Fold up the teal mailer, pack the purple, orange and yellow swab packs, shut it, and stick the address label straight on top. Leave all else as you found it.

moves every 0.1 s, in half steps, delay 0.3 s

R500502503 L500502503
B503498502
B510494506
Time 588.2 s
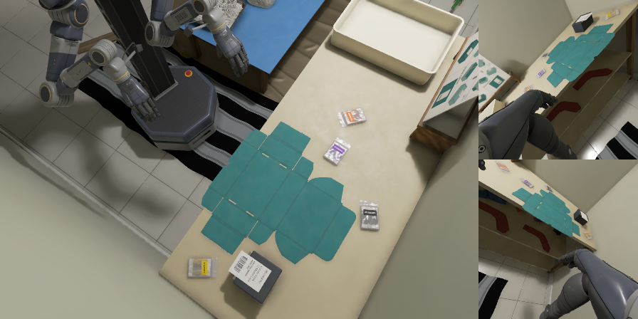C568 R395764409500600500564500424096t515488623i521606624m504606625r487607622l472604602e312755419 L471759448500600500436500576096t515512623i521394624m504394625r487393622l472396602e402759486

B520489512
B531484517
R502504497 B540480522
B547476527
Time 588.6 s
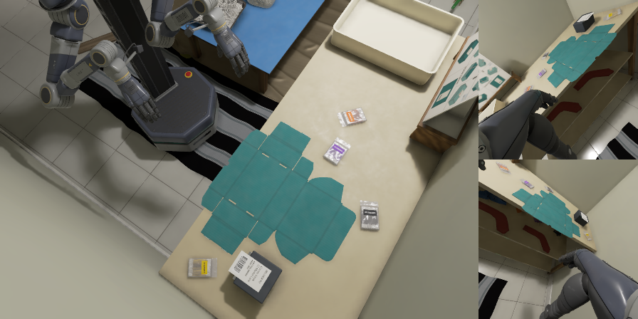C568 R397764407500600500565500424096t515488623i521606624m504606625r487607622l472604602e313755416 L472759446500600500435500576096t515512623i521394624m504394625r487393622l472396602e402759485

B552473530
B556471532
B558470533
B558470533
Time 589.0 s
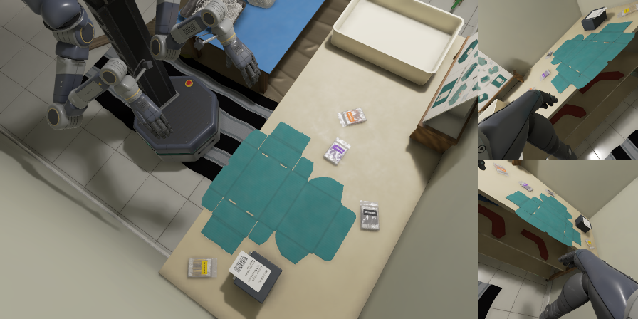C568 R410764389500600500571500429096t515488623i521606624m504606625r487607622l472604602e324755396 L482759434500600500429500571096t515512623i521394624m504394625r487393622l472396602e409759469

B556472532
B552474530
B546476527
B539480523
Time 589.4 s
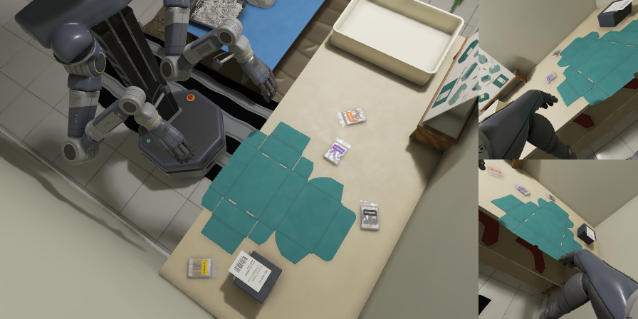C568 R430765365500600501577501437096t515488623i521606624m504606625r487607622l472604602e344754365 L497760417500600501423499563096t515512623i521394624m504394625r487393622l472396602e421759446

B530484518
B521489512
B511494506
hold
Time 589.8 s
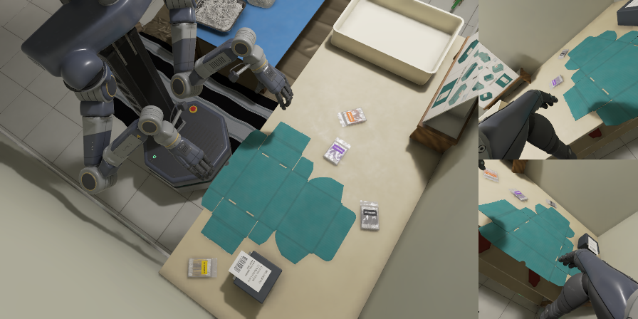C568 R446764351500600500582500443096t515488623i521606624m504606625r487607622l472604602e365754340 L510759408500600500418500557096t515512623i521394624m504394625r487393622l472396602e433758428

hold
hold
hold
hold
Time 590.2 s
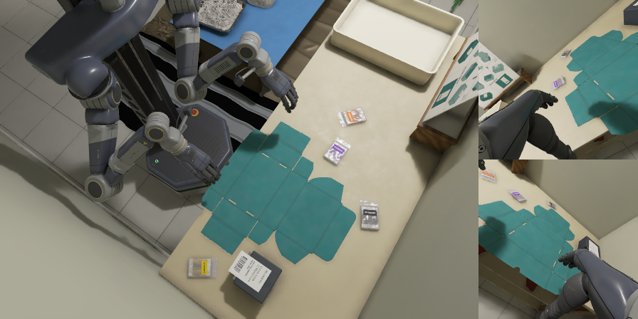C568 R450764348500600500583500444096t515488623i521606624m504606625r487607622l472604602e371754333 L513759406500600500417500556096t515512623i521394624m504394625r487393622l472396602e437758424

hold
hold
R503500500500502500500t500501500i500499500m500499500r500499500 L506502501t500499500i500501500m500501500r500501500
R523510468498516504500t500505501i500495501m500495500r500495500l500497502 L539514478495506504500t500491501i500509501m500509500r500509500l500507504
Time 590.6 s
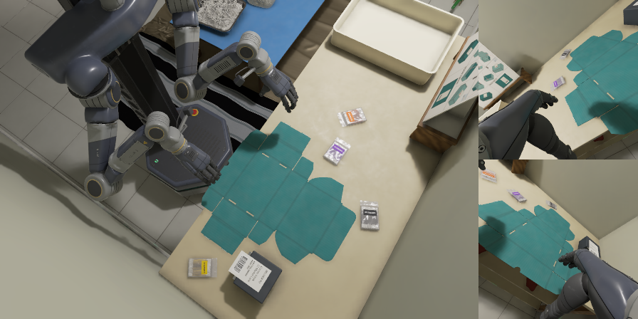C568 R450765348500600500583500444096t515488623i521606624m504606625r487607622l472604602e371754333 L513759405500600500417500556096t515512623i521394624m504394625r487393622l472396602e437758424

R544522433496530508500t500504501i500494501 L575528452492514506500t500489501i500513501m500512500r500512500l500509505
R554528417498536510500t500507501i500493501m500495500r500495500l500497502 L594534442492522512500t500492501i500507501m500511500r500511500l501509504
R553526416498538510500i500496500m500495500r500495500l500496502e530482486 L596534440492528512500t500494500i500504500m500505500r500505500l501504502e578452478
R550524416498538510500t500503501i500499500m500499500e534478485 L591534441496530508500m499500500r500503500e577454487
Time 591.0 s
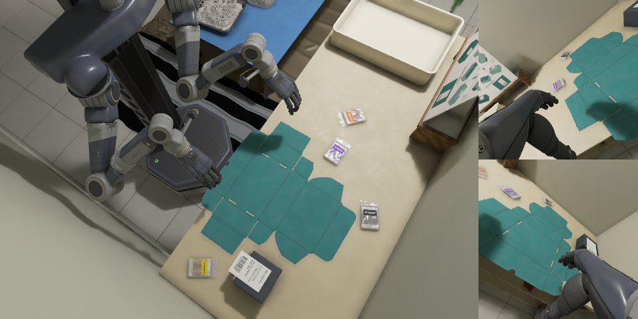C568 R453766343498600500578501438096t515491624i521602625m504603625r488603622l472603603e373753333 L518761402498600498419500558092t515507624i521401625m504399625r488399622l472399604e439757423

R550524416496538508500t500507501i500497500m500498500e540480488 L587536442501526502500t500492501i500505500m500501500r500501500e574460496
R552530414496536508500t500502500i500499500e546480493 L587536442505514493500t500499500i500501500e561466502
R554536415496534508500t500507501i500496501m500497500e549482497 L589536441506500488500t500501500e551470505
R552548419497526505500t500511501i500494501m500496500e542488502 L589534441502486483500e543472506
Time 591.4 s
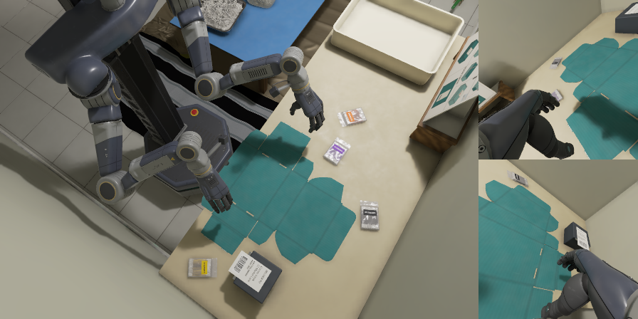C568 R464772324490599501558506418087t515496625i521597625m504599625r488598622l472598605e383749330 L538768388490599497433495574077t515499624i521407625m504406625r488407622l473405607e457748419

R546558429497516503500t500497499i500502500m500499500e531496506 L587532445498478481500i500499500
R532548451i500504499e517500505 L575532452493476485500
R519532472 L558532463491478489500
R508516488 L532522482494486492500
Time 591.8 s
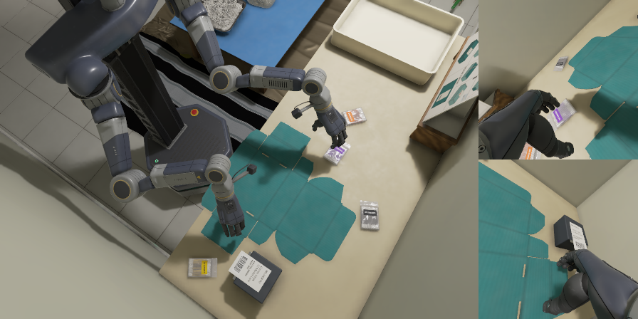C568 R475781306484599502538508408073t515506626i521592626m504596625r488598622l472598606e396744329 L558776375497600500430498572075t515498624i521408626m504407625r488407622l473405607e471741421

hold
Rt500499500
hold
hold
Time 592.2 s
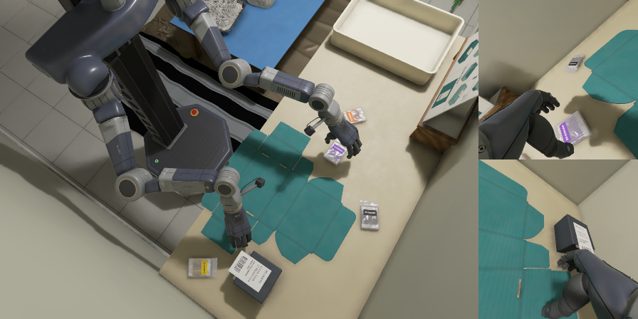C568 R479787300484599502537508407084t515498624i521597625m504596625r488598622l472598606e400744330 L569781368504600497422505562076t515498624i521408626m504407625r488407622l473405607e479737424

hold
R501500504 L499502506
R501500507 L499502508
hold
hold
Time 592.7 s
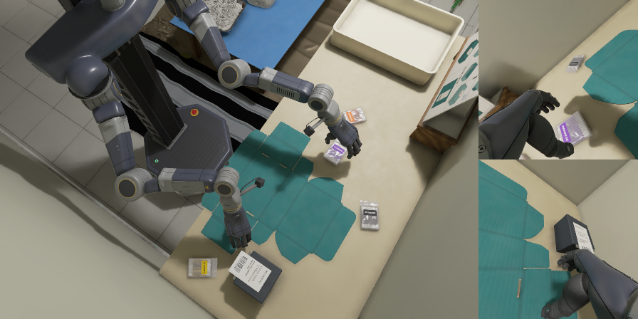C568 R479787300485599501537507407085t515497624i521597625m504596625r488598622l472598606e400744330 L569781368504600497422505562076t515498624i521408626m504407625r488407622l473405607e479738424

hold
L498528504t500499500r500504500l500504502
L497554505t500494500i500502500m500502500
L497552505t500497500m500503500r500503500l500502501
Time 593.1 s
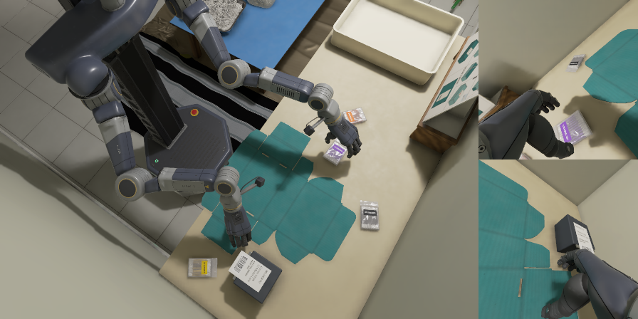C568 R479787300485599501537507407085t515497624i521597625m504596625r488598622l472598606e400744330 L569781369504600497422505562076t515498624i521408626m504407625r488407622l473405607e479738424

L498534504t500497500m500501500r500501500l500501500
L498526504t500492500i500505500m500503500
L497524505t500499500i500501500m500501500
L498516504t500494500i500503500m500503500
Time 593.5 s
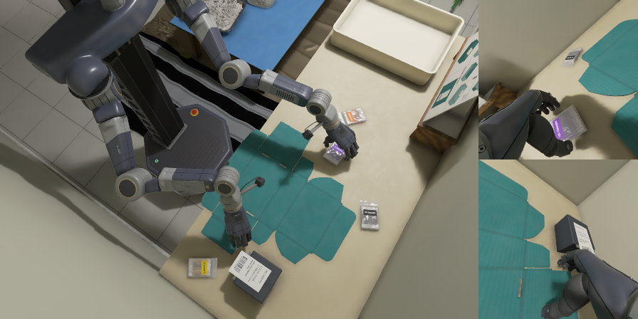C568 R479787300485599501537507407085t515497624i521597625m504596625r488598622l472598606e400744330 L568790369504600497422505562070t515495624i521409626m504409625r488411622l473409608e479741426

Lt500503500i500499500m500501500l500502501
Lt500504500
Lt500496500i500507500m500508500r500508500l500507501
L497512505i500511500m500511500r500512500
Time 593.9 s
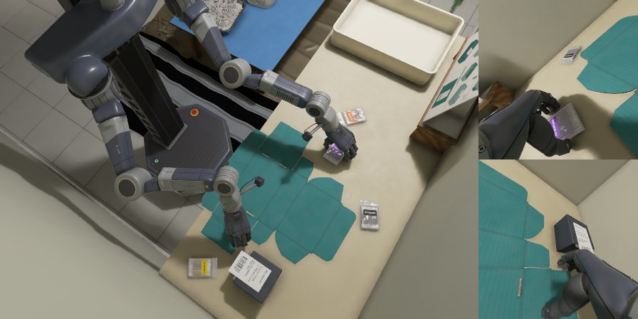C568 R479787300485599501537507407085t515497624i521597625m504596625r488598622l472598606e400744330 L568793369504600497422505562065t515492624i521412626m504411625r488411622l473410608e480741427

Lt500495500i500510500m500506500
Lt500495500m500505500l500503499
Lt500498500i500501500m500501500r500504500l500505500
Lt500493500i500503499m500502499r500504500l500507500
